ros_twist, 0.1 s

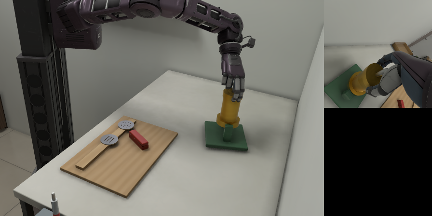R 584 -376 165, 0 0 -100, 9 -100 0, 54, tips 13 7 104, 20 73 106, 5 73 105, -8 34 49, -18 33 45. Base. Camera 335 -1200 569, 4 87 -49, 100 -1 6

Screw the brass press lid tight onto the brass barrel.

twist: {linear: {x: -0.005, y: -0.009, z: 0.002}, angular: {x: 0.00, y: 0.00, z: 0.00}}
gripper: {position: 0.039}
thumb: {thumb_x: 0.000, thumb_y: 0.000, thumb_z: 0.000}
index: {index_x: 0.000, index_y: 0.000, index_z: 0.000}
middle: {middle_x: 0.000, middle_y: 0.000, middle_z: 0.000}
ring: {ring_x: -0.005, ring_y: 0.004, ring_z: -0.009}
little: {little_x: 0.000, little_y: 0.000, little_z: 0.000}
cmd_vel: {linear: {x: 0.000, y: 0.000}, angular: {z: 0.00}}
